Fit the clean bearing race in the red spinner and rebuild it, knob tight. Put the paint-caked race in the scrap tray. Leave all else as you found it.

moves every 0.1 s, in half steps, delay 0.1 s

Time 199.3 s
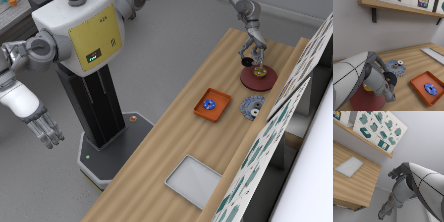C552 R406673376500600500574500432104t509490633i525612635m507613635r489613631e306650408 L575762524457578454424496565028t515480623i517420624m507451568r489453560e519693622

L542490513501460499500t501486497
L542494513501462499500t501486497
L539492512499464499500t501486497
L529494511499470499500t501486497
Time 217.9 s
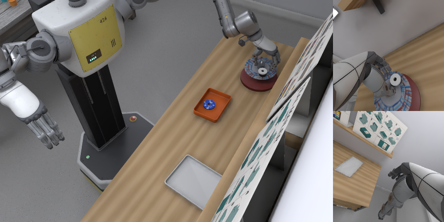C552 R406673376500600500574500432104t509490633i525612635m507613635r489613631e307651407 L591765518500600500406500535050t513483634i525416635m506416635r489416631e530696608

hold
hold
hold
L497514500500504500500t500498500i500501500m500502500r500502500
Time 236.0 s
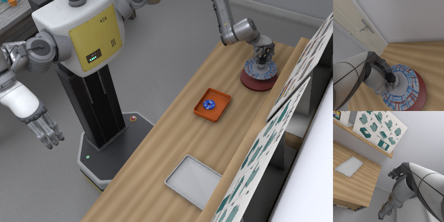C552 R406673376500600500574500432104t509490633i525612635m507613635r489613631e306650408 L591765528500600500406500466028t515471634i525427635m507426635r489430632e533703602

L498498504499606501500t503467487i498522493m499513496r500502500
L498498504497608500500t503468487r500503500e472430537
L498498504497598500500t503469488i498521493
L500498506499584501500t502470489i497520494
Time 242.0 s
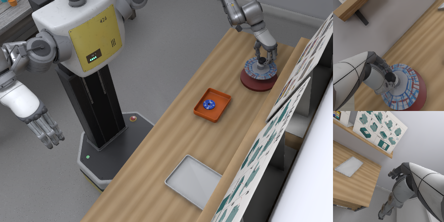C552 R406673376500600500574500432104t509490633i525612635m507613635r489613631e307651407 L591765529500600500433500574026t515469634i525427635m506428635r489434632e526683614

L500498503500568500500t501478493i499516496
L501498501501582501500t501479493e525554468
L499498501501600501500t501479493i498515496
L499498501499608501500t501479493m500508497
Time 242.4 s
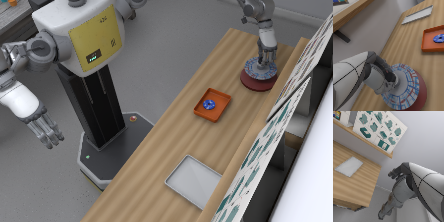C552 R406673376500600500574500432104t509490633i525612635m507613635r489613631e306651408 L592765529500600500485500599026t515469634i526427636m506428635r489434632e529687609

L497498500500608503500t501480494
L497498500501604501500t501479494
L497498500503596500500t501479494
L497496500503562500500t501479494
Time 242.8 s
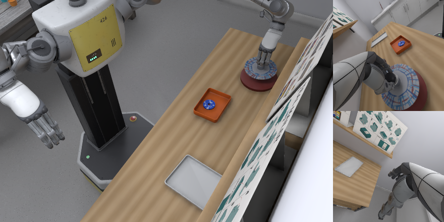C552 R406673376500600500574500432104t509490633i525612635m507613635r489613631e306650408 L592765528500600498558502581026t515470634i525427636m506428635r489434632e538700593

L497496503503526500500t501479494
Lt501478493m500507498
Lt501481494i498513496m500506498
Lt500485496i498510497m500505498
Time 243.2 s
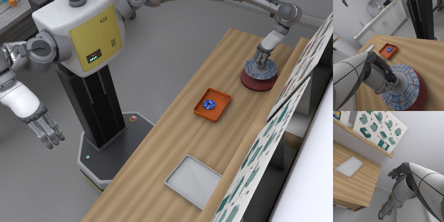C552 R406673376500600500574500432104t509490633i525612635m507613635r489613631e306650408 L592765528500600499579501562026t515470634i525427636m506428635r489434632e540703584

Lt500486496
Lt500485496
L497496503t500485496i499511497
Lt501484495i499512497m501506498
Lt500484495
Lt501481495i498513497m500507498
Lt501478494i498515496m500508498
L496496504501496499500t500488497i499508498m500504499
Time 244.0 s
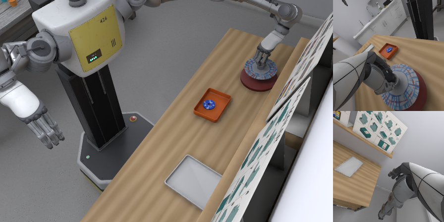C552 R406673376500600500574500432104t509490633i525612635m507613635r489613631e306650408 L592765528499600499579501562027t515470634i525427636m506428636r489434632e541703584

L497496503500488500500t500499500i500501500m500501500
L497496503500472500500t500501500i500499500m500499500r500499500e492492524
Re505506490 L497498506500444500500
L497498506500418500500t500500499i500499499m500499499r500498500
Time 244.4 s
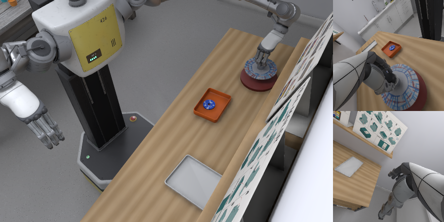C552 R406673376500600500574500432104t509490633i525612635m507613635r489613631e306650408 L592765528500600500568500573030t515472635i525426636m506427636r489433632e540702587

L496498504500402500500t500501499i500499499m500499499r500498500e459452594
L497496503499396499500t499504499i500495500m500496499r500495500
L497496503499398499500t499505500i500494500m500496499r500492500
L499498501499404499500i499495500r500490500
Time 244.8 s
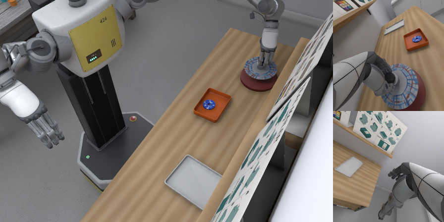C552 R406673376500600500574500432104t509490633i525612635m507613635r489613631e307651407 L592765529499600501505499600036t515474634i526422635m506422636r489430632e532693604

L497498500499416499500i499499500m500499500
L496498498497426497500i500502500m500501500
L494498500497432497500
L493498498496430498500i500502500
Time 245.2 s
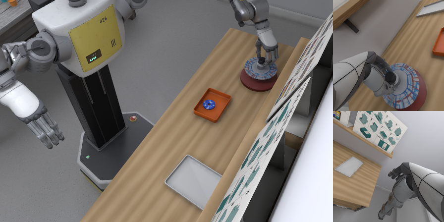C552 R406673376500600500574500432104t509490633i525612635m507613635r489613631e307651407 L592765529499600501448499586040t514477634i525421635m506421635r489421632e526683612

L494498497499426499500
L497498497499420499500
L499498499499408499500t500499500
L499498499500398497500
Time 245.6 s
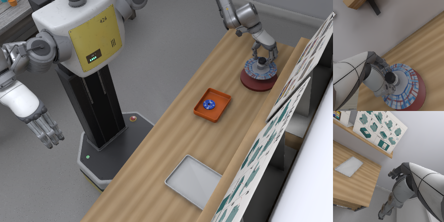C552 R406673376500600500574500432104t509490633i525612635m507613635r489613631e307651407 L591765529499600500410499545039t514477634i525422635m506422635r489421632e525686614

L499498499501394499500
L499498499501392499500
L499498499501392499500
L497498497503404500500
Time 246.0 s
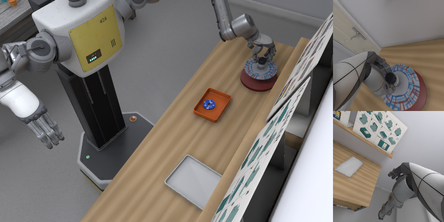C552 R406673376500600500574500432104t509490633i525612635m507613635r489613631e307651407 L591765529500600499402500479039t514477634i525422635m506422635r489421632e531700606

L496498498504442502500
hold
L496498501
hold
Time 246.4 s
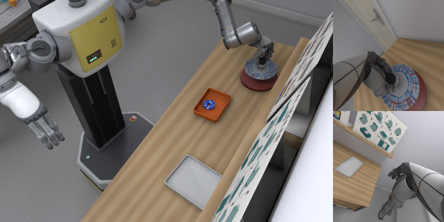C552 R406673376500600500574500432104t509490633i525612635m507613635r489613631e307651407 L591765528501600500422501438039t514477634i525422635m506422635r489421632e535709595

L499500501500500500500
Lt500501500r500501500
Lt500497500i500504500m500503500r500505500
L499498501500504500500t501494500i500507500m500507500r500506500
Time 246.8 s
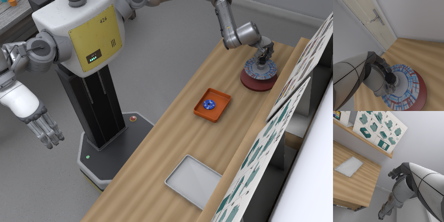C552 R406673376500600500574500432104t509490633i525612635m507613635r489613631e307651407 L591765528501600500422501438039t514477634i525422635m506422635r489421632e536709595

L499498501500512500500t502490500i500505500m500509500r500506500
L497498503500520500500t501497500i500499500m500505500r500506500
L496498501500540500500t500495499i499505499m500501499r500505500
L499498501500566500500t501482494i499514496m500505497
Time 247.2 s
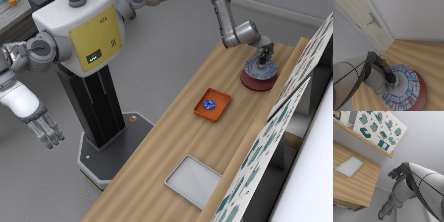C552 R406673376500600500574500432104t509490633i525612635m507613635r489613631e307651407 L591765528501600500415501447030t515472634i525424636m506427636r489429632e535708597

L497500503499586501500t503469489i498521494m500509496
L497498503499600501500t503467487i498522493m500511496e466432566
Re501496499 L498498504497606500500t503467487m500512496r500501500
L497498503497608500500t503468487i497522493
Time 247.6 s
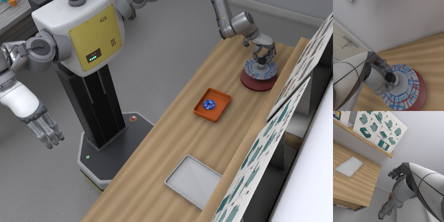C552 R406672376500600500574500432104t509490633i525612635m507613635r489613631e306650408 L591765528500600501400500509027t515469633i525427635m506427635r489432632e529697609

L497498503497600500500t503468487
L499498501499586501500t503470488e493450507
L498498504499574501500t502471489i498521493m500512496
L500498503499570501500t502472490i498520494
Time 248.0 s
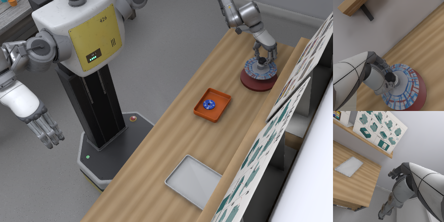C552 R406673376500600500574500432104t509490633i525612635m507613635r489613631e306650408 L591765529500600500428500570027t515469633i525426635m506426635r489432632e525685615

L500498503500568500500t502473490m500511497
L500498503500568500500t502473491i497519494
L500498503501574501500t502474491e522544474
L499498501501590501500t501475491
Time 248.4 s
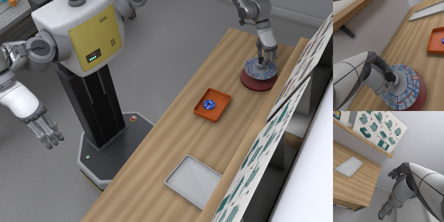C552 R406673376500600500574500432104t509490633i525612635m507613635r489613631e306650408 L592765529500600500465500594027t515469633i526426635m506426635r489432632e527683611

L499498501500602503500t501475491i498518494m500510496
L499498501500608503500t501476492i498518495
L499498501501606501500t501476492
L497498500501602501500t501476492m500510497
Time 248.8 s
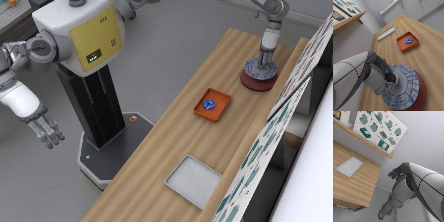C552 R406673376500600500574500432104t509490633i525612635m507613635r489613631e306651408 L592765529500600499542501591027t515469633i526427635m506426635r489432632e534697600

L497498500501580501500t501476492e534522405
L496496501503542500500t501476492i497517495
Lt501476492m500509497
L497498503503502500500t501479493i498515496m500508497
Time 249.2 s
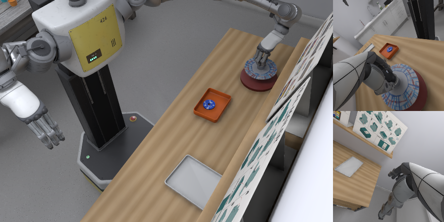C552 R406673376500600500574500432104t509490633i525612635m507613635r489613631e306650408 L592765528500600499578501563027t515470634i526427636m506427635r489432632e540702585

Lt500483495i498512497m500507498
L497498503t500485496m500506498
L497498503501496501500t500491498i499506498m500504499
L497498503500490500500t500499500i500501500m500501500
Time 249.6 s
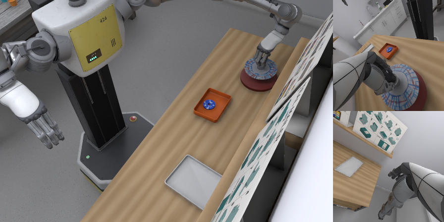C552 R406673376500600500574500432104t509490633i525612635m507613635r489613631e306650408 L592765528499600500578501562028t515471634i525427636m506427635r489432632e541702584

L497498503500472500500t500499500i500499500m500499500r500499500
L498498504501442499500t500500499i500499500
L498498504501418499500i500499500m500499500r500498500
L497498503499402499500t500501500i500499500m500499500r500498500
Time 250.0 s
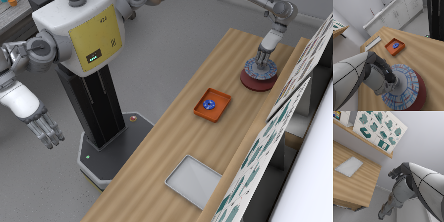C552 R406673376500600500574500432104t509490633i525612635m507613635r489613631e306650408 L592765529500600501557500582031t515472634i526425636m506425636r489432632e538701590

L497496503497396500500t499504500i500496500m500496500r500495500e458442587
L497496503499398499500t499506500i500495499m500495499r500492500
L496498501499404499500t499504500i499497499r500492500
L496498498497418497500m500499500
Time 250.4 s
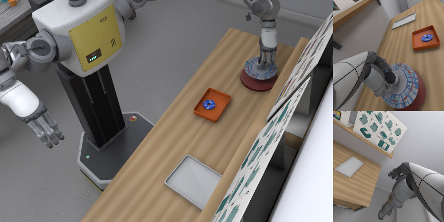C552 R406673376500600500574500432104t509490633i525612635m507613635r489613631e306651408 L592765529499600502487498599039t514476633i526421635m506421635r489425632e530690608

L496498498497428497500i499501500m500501500
L496496498497432497500
L493498498496430498500
L493498498499426499500
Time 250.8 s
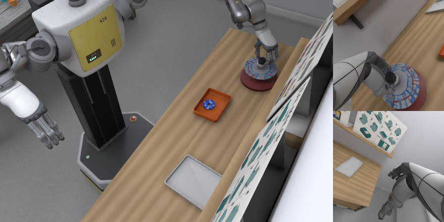C552 R406673376500600500574500432104t509490633i525612635m507613635r489613631e307651407 L591765529499600501438499579040t514477634i524421635m506421635r489421632e526683613

L497498497499420499500
L500498497500408497500
L499500499500398497500
L499498499500392497500
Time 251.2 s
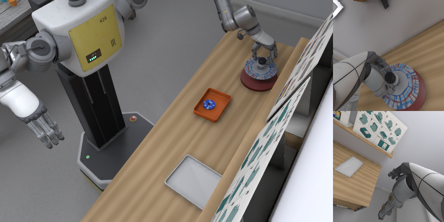C552 R406673376500600500574500432104t509490633i525612635m507613635r489613631e307651407 L591765529499600500404500528040t514477634i524421635m506421635r489421632e526689614

L499498499501392499500
L499498499503394500500
L497498497503404500500
L497498497503442500500
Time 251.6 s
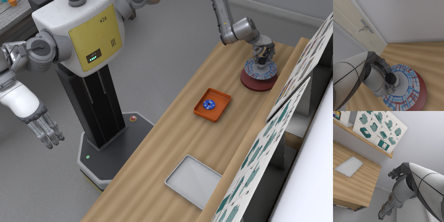C552 R406673376500600500574500432104t509490633i525612635m507613635r489613631e307651407 L591765529501600499408500460040t514477634i524421635m506421635r489421632e533704602

L496498498
L497498503501496501500
L497498503
hold
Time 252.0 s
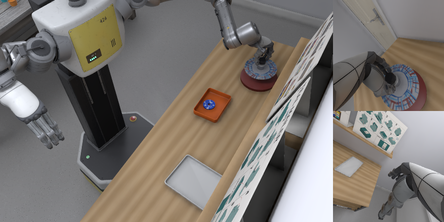C552 R406673376500600500574500432104t509490633i525612635m507613635r489613631e306650408 L591765528501600500422500438040t514477634i524421635m506421635r489421632e535709595

hold
hold
L500500500
hold
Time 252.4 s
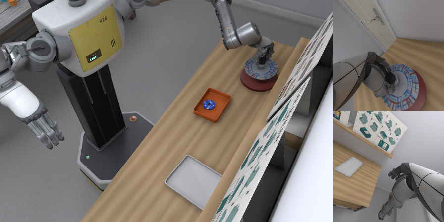C552 R406673376500600500574500432104t509490633i525612635m507613635r489613631e306651408 L591765528500600500422500438040t514477634i524421635m506421635r489421632e535710594

hold
Lt500501500i500499500r500501500
L499498499500502500500t500497500i500503500m500503500r500505500
L499498499500506500500t501494500i500506500m500507500r500506500
L499498501500516500500t502490500i500510500m500510500r500506500
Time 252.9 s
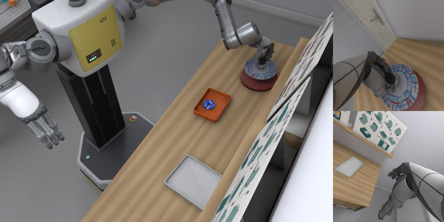C552 R406673376500600500574500432104t509490633i525612635m507613635r489613631e306651408 L591765528500600500421500439038t514476634i524422635m506423635r489424632e535710594

L498498504500528500500t500497500i500501500m501500500r500503500
L497498503500550500500t500489497i500505498m500501498
L497500503500574500500t502475492i499511496m500505497e477454557
L498498504499592499500t503468488i498517495m500509497
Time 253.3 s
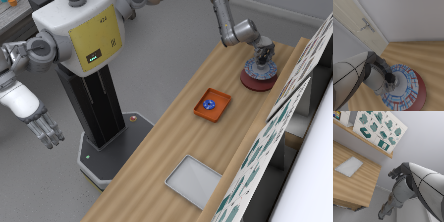C552 R406673376500600500574500432104t509490633i525612635m507613635r489613631e306650408 L591766528500600501407500463029t515471633i525427635m506425635r489428632e534707599

L500498506497602500500t503470488i498515495
L500498506499608501500t503468488i498518495m500511497r499502500
L500498506497606500500t503468488m500512497
L501498504497594500500t503469488r500502500e487442515
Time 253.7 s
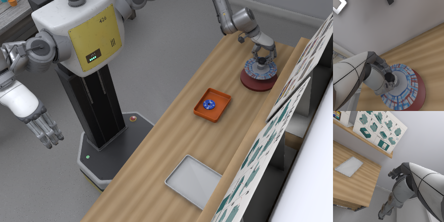C552 R406673376500600500574500432104t509490633i525612635m507613635r489613631e306651408 L591766528500600501407499536026t515469633i524428635m506426635r489429632e527694612

L501498504497580500500t503468487
L504498504499572501500t503470488i498517494
L504498504500568500500t502471489i498516495m500510497
L504498504500568500500t502472489i498515495
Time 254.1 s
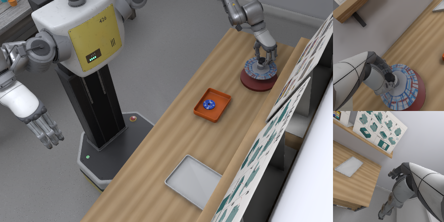C552 R406673376500600500574500432104t509490633i525612635m507613635r489613631e307651407 L591766528499600500437500578026t515469633i525428635m507426635r489431632e526684614

L506498503500568500500t502472490
L506500503500580500500t502473491i499514496e526554470
L506498500499596501500t502473491
L506498500499606501500t502473491
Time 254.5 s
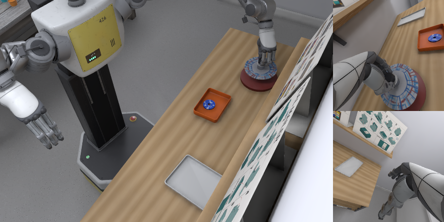C552 R405673376500600500574500432104t509490633i525612635m507613635r489613631e307651407 L591766529500600501484499599026t515469633i525428635m507426635r489431632e529687609

L504498499499610501500t502474491
L503498497501606501500t502475491m499510497e548550391
L502498496501596501500t502476492i497514496
L502498496501566501500t502476492
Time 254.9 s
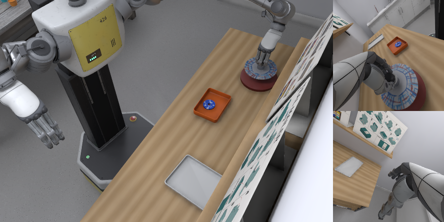C552 R406673376500600500574500432104t509490633i525612635m507613635r489613631e307651407 L592766529500600499557501582026t515469633i526428635m507426635r489431632e537701593

Lt502476492
Lt502476492
Lt502476492
L499498501t502476492
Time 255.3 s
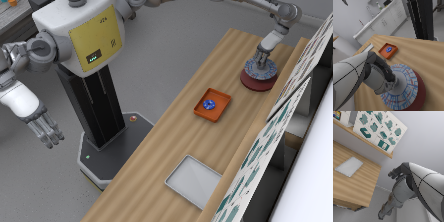C552 R406673376500600500574500432104t509490633i525612635m507613635r489613631e307651407 L592766529499600500578501562026t515469634i525428635m506426635r489431632e541703584

Lt502476492
Lt502476492
L499498499t502476492
L499498501t502476492
Lt502476492
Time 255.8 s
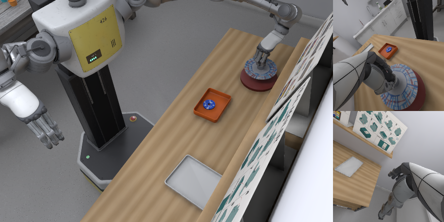C552 R406673376500600500574500432104t509490633i525612635m507613635r489613631e307651407 L592766529499600500578501562026t515469634i525428635m506426635r489431632e541703584

Lt502476492
Lt502476492
Lt502476492
Lt502476492
Lt501476492
Lt501476491
Lt501476491
L499498501500498500500t501484495i499509497m500507497
L499498499500492500500t500496499i500502499m500502499
L499498496500476500500t500501500i500499500m500499500
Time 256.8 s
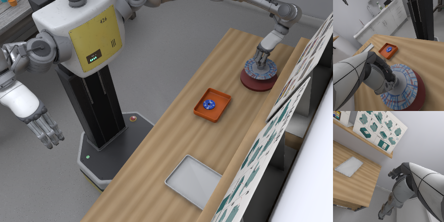C552 R406673376500600500574500432104t509490633i525612635m507613635r489613631e307651407 L592766529499600500578501563026t515469633i525427635m506425635r489431632e540703584

L497498497500448500500r500499500
L499498499500424497500t500500499i499499500m500499500r500498500
L499498501499406499500t500500499i499499500m500499500e462460591
L497498503499398499500t500503500i499497500m500496500r500496500
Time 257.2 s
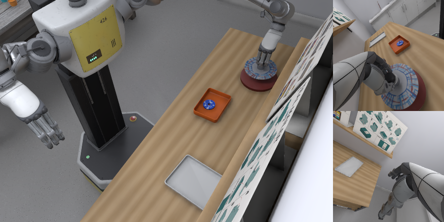C552 R406673376500600500574500432104t509490633i525612635m507613635r489613631e307651407 L592766529500600501545499589031t515471633i525425635m506424635r489429632e537701594

L497498503499398499500t499506501i500496500r500493500
L496498501499402499500t499505501i500496500m500498500r500493500
L496498501497414500500i500499500m500501500
L494496500496426498500i500501500
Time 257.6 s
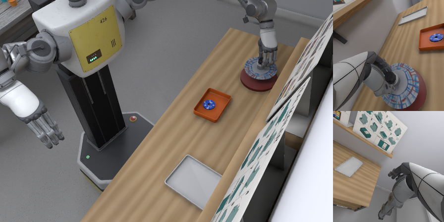C552 R406673376500600500574500432104t509490633i525612635m507613635r489613631e307652407 L592766529499600502482498598039t514476634i525421635m506420636r489423632e529689610

L494498500497432497500
L493500498499430499500
L494500497499428499500
L497500497499422499500
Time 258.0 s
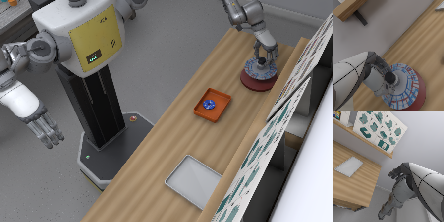C552 R406673376500600500574500432104t509490633i525612635m507613635r489613631e307652407 L591766529499600500430499571039t514477634i525422635m506422636r489421632e525684614

L499500499500410497500
L500498500500400497500
L500498500501394499500
L499498499501392499500
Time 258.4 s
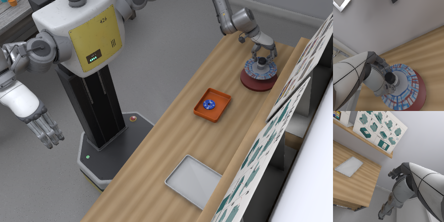C552 R406673376500600500574500432104t509490633i525612635m507613635r489613631e307652407 L591766528500600499402500522039t514477634i525422635m506422636r489421632e527693612

L499498499503392500500
L499498499503398500500
L497498497503434500500
L496498498503474500500
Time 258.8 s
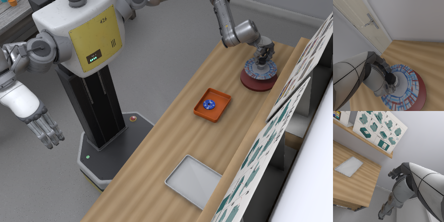C552 R406673376500600500574500432104t509490633i525612635m507613635r489613631e307652407 L591766528501600499415500448039t514477634i525422635m506422636r489421632e534708598

hold
hold
L499500501501502501500t500499500i500501500m500502500r500502500
L500500500501504501500t501495500i500505500m500505500r500506500
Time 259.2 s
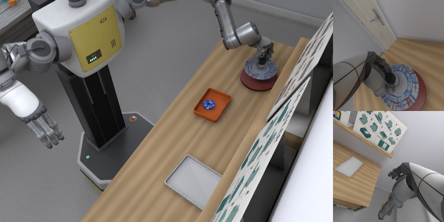C552 R406673376500600500574500432104t509490633i525612635m507613635r489613631e307651407 L591765528501600500421501438039t514477634i525422635m506422636r489421632e535711595

L499500501500514500500t501492500i500508500m500505500
L497498503500528500500t501496500i500505500m500505500r500506500
L497498503500552500500t501496500i501500500m500500499r500505500e486466541
L497498503500574500500t500494499i500505499m500503499r500505500
